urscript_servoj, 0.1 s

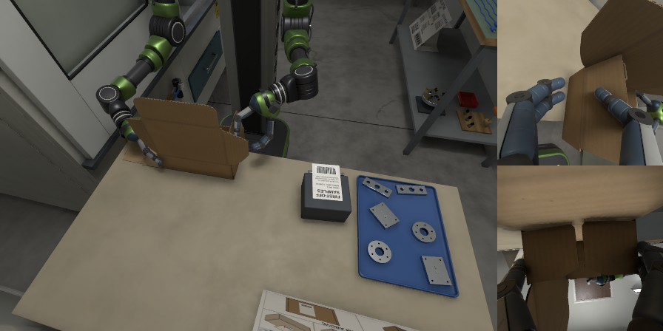R joints 13 8 76 72 -63 167, 558 -110 850, -6 91 -41, -100 -6 1, 126, tips 0 -85 139, 12 84 140, -12 86 139. L joints 13 -10 108 78 -70 64, 553 154 914, 72 -33 -61, 3 -86 50, 44, tips 0 31 145, 12 -30 147, -12 -30 146. Torso joints 637. Base. Camera 1015 300 1472, -55 -17 -82, -24 97 -4
servoj([0.2269, 0.1457, 1.3284, 1.2567, -1.1061, 2.9230]) # right
rq_move(0) # right
set_thumb([0.000, -0.085, 0.139]) # right
set_index([0.012, 0.084, 0.140]) # right
set_middle([-0.012, 0.086, 0.139]) # right
servoj([0.2203, -0.1729, 1.8916, 1.3577, -1.2133, 1.1205]) # left
rq_move(167) # left
set_thumb([0.000, 0.031, 0.145]) # left
set_index([0.012, -0.030, 0.147]) # left
set_middle([-0.012, -0.030, 0.146]) # left
set_torso([0.637])
set_base([0.000, 0.000, 0.0000])

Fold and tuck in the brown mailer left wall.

servoj([0.2254, 0.1458, 1.3273, 1.2566, -1.1048, 2.9225]) # right
set_thumb([0.000, -0.082, 0.141]) # right
set_index([0.012, 0.075, 0.144]) # right
set_middle([-0.012, 0.081, 0.141]) # right
servoj([0.2194, -0.1726, 1.8915, 1.3573, -1.2128, 1.1209]) # left
rq_move(164) # left
set_thumb([0.000, 0.032, 0.145]) # left
